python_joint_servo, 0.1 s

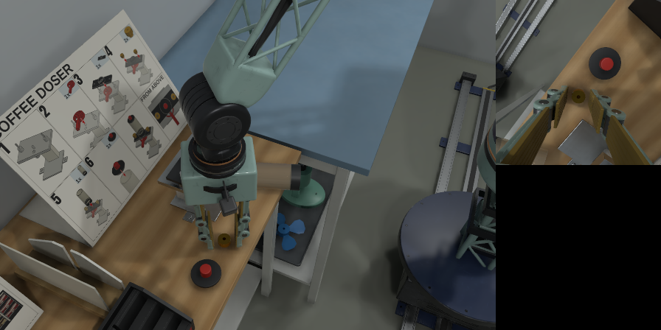R joints -46 53 95 0 33 106, 612 599 833, 0 0 -100, 87 50 0, 42. Torso joints 158. Camera 368 1021 1629, 27 -58 -77, -91 -41 0
arm.servo_j([-0.800, 0.922, 1.653, 0.001, 0.569, 1.846])
arm.gripper.move(0.042)
torso.move(0.158)

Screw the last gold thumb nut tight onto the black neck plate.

arm.gripper.move(0.014)
